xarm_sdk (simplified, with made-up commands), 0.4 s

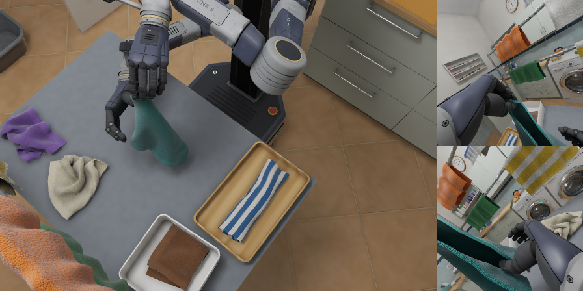R 581 72 211, 33 94 -7, 94 -33 0, 55, tips 15 12 124, 21 81 125, 4 82 125, -13 82 121, -27 84 109. L 551 112 396, 55 21 -81, -66 -50 -57, 0, tips 15 -41 125, 22 -52 126, 3 -51 126, -12 -47 121, -28 -49 110. Base. Camera 766 494 1099, -30 -23 -93, -61 79 0
right.set_servo_cartesian([580.6, 72.1, 211.1, 179.3, -85.8, 71.6])
right.set_gripper_position(486)
right.move_thumb(14.9, 11.8, 124.5)
right.move_index(20.9, 81.3, 125.2)
right.move_middle(3.7, 82.2, 125.2)
right.move_ring(-12.6, 82.3, 121.4)
right.move_little(-27.3, 84.0, 109.1)
left.set_servo_cartesian([550.6, 111.9, 395.9, -145.0, -7.8, -58.2])
left.set_gripper_position(0)
left.move_thumb(15.0, -40.7, 124.7)
left.move_index(21.8, -51.8, 126.1)
left.move_middle(3.3, -51.1, 126.3)
left.move_ring(-12.5, -47.3, 121.2)
left.move_little(-27.6, -48.8, 109.5)
base.move(0.0, 0.0, 0.0)

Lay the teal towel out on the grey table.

right.set_servo_cartesian([582.1, 67.8, 204.1, 178.0, -85.0, 71.8])
right.set_gripper_position(485)
right.move_thumb(15.0, 12.1, 124.4)
right.move_index(20.8, 81.5, 125.2)
right.move_middle(3.8, 82.3, 125.2)
right.move_ring(-12.6, 82.5, 121.5)
right.move_little(-27.3, 83.6, 109.1)
left.set_servo_cartesian([550.7, 112.1, 395.9, -145.0, -7.7, -58.2])
left.move_thumb(18.7, -70.7, 110.0)
left.move_index(19.1, -32.5, 117.3)
left.move_middle(4.6, -40.9, 121.3)
left.move_ring(-12.5, -47.7, 121.2)
base.move(-0.1, 0.2, 0.0)
